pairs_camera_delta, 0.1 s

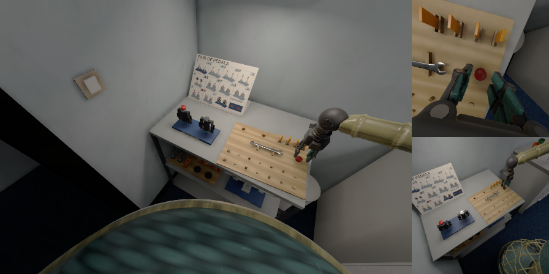R 473 84 743, 1 65 76, 87 37 -33, 43. Camera 683, 0 -64 -76

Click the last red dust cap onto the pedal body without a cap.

position x=+0 y=+5 z=+6
